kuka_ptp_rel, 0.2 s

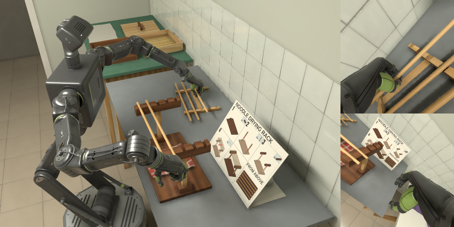R joints 82 70 -50 64 95 -89 -37, 499 -519 331, -1 -1 -100, 86 52 -1, 50, tips 15 14 124, 23 79 125, 6 79 125, -10 40 66, -21 39 59. L joints 79 63 -105 74 71 -30 33, 570 457 44, 1 0 -100, -99 -11 -1, 0, tips 15 -41 123, 21 -53 124, 4 -53 124, -13 -50 121, -28 -52 109. Torso joints 443. Base. Camera 598 -1285 1166, -9 81 -59, 100 9 -3

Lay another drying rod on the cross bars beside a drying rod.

R: GRIP(50.6)
L: PTP_REL {A1 0.46, A2 0.35, A3 0.25, A4 0.46, A5 0.19, A6 -0.66, A7 -0.30}
